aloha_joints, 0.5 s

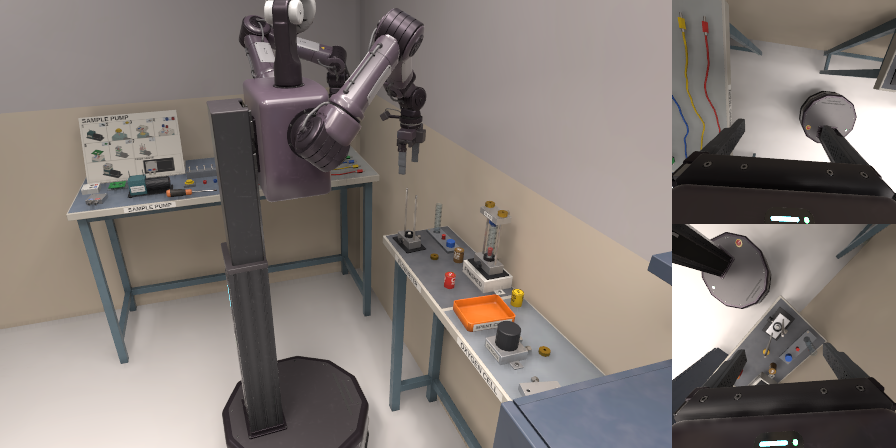R joints 138 -8 -129 95 -39 44 -118, 437 71 272, 0 0 -100, 71 71 0, 110. L joints 13 126 -22 120 -66 27 115, 334 459 271, 0 0 -100, 0 -100 0, 110. Torso joints 789. Base. Camera -212 -1219 805, 27 85 -46, 95 -31 -2
[0.227, 2.206, -0.378, 2.098, -1.152, 0.476, 2.005, 1.00, 2.416, -0.142, -2.244, 1.662, -0.681, 0.762, -2.063, 1.00, 0.789, 0.000, 0.000, 0.000]

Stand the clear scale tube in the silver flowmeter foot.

[0.304, 2.207, -0.488, 2.153, -1.124, 0.435, 1.999, 0.64, 2.409, -0.085, -2.254, 1.721, -0.696, 0.721, -2.015, 0.64, 0.789, 0.000, 0.000, 0.000]
